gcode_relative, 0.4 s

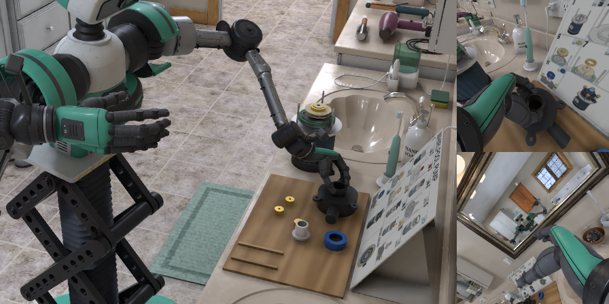R 426 -334 585, 31 95 -4, 95 -31 6, 96, tips 15 -12 123, 21 106 124, 4 106 125, -13 107 122, -28 104 102. L 560 376 77, 53 -11 -84, -22 -98 0, 39, tips 15 -19 124, 24 -72 125, 6 -73 125, -10 -40 63, -21 -40 57. Base. Camera 1016 -1106 1077, -41 75 -51, 87 50 4

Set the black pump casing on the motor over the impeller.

T2 G91 G1 X-0.6 Y0.5 Z34.9 A0.0 B0.0 C0.0 S24.0
T2 M100 (thumb) 0.1 -1.9 -0.4
T2 M100 (index) -0.4 2.7 -0.2
T2 M100 (middle) 0.0 2.8 -0.2
T2 M100 (ring) 0.1 0.1 -2.8
T2 M100 (little) -0.6 -0.1 -1.5
